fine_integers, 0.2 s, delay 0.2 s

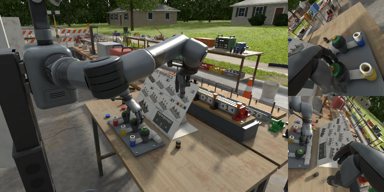R 520 -361 369, -1 0 -100, 54 84 0, 46, tips 17 16 124, 26 78 125, 6 78 125, -13 40 67. L 448 -44 83, -1 1 -100, -39 92 1, 69, tips 17 -4 124, 27 -90 125, 6 -89 125, -13 -40 67. Base. Camera -14 -903 665, 49 78 -39, 85 -53 0
52019,-36090,36878,-8786,-30102,-5,4553,1704,1566,12390,2635,7772,12473,560,7766,12462,-1311,4029,6652,44825,-4433,8315,6284,-30707,-160,6893,1676,-393,12366,2748,-8964,12465,560,-8908,12451,-1309,-4009,6665,0,0,0

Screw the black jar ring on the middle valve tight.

51999,-36115,36890,-8789,-30110,2,4559,1715,1574,12392,2678,7773,12472,560,7757,12463,-1318,4028,6630,44945,-4814,8337,18012,-25801,-86,6888,1691,-359,12359,2756,-8956,12436,560,-8984,12452,-1313,-4008,6676,1,1,0
